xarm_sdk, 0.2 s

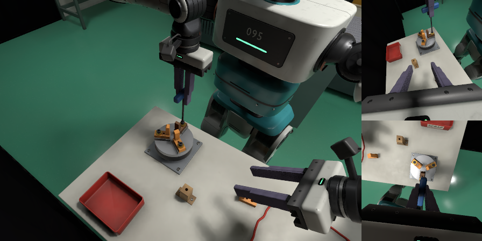R 342 -66 208, 0 1 -100, 20 -98 -1, 17. L 408 217 191, 10 -72 -69, -99 -4 -10, 60. Base. Camera 668 251 634, -46 -46 -76, -72 69 2
right.set_servo_cartesian([342.4, -65.6, 207.9, -179.7, 0.0, 11.7])
right.set_gripper_position(114)
left.set_servo_cartesian([408.3, 216.9, 191.0, -171.6, -46.1, -93.8])
left.set_gripper_position(396)
base.move(0.0, 0.0, 0.0)

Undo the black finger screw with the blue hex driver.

right.set_servo_cartesian([341.9, -64.9, 207.8, -179.8, 0.0, 37.2])
right.set_gripper_position(1)
left.set_servo_cartesian([408.2, 217.3, 190.9, -171.6, -46.1, -93.8])
